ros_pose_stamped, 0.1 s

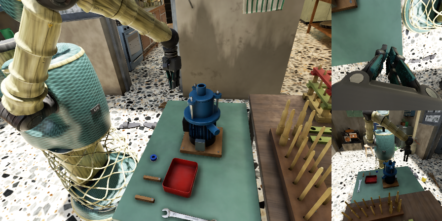R 506 282 162, -1 -1 -100, -96 28 0, 8. Camera 891 -493 597, -42 71 -57, 89 43 -13
pose: {position: {x: 0.5060, y: 0.2819, z: 0.1619}, orientation: {x: 0.601, y: -0.799, z: 0.000, w: 0.004}}
gripper: {position: 0.0078}

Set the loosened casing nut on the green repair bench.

pose: {position: {x: 0.5061, y: 0.2816, z: 0.0968}, orientation: {x: 0.445, y: -0.895, z: 0.001, w: 0.002}}
gripper: {position: 0.0000}
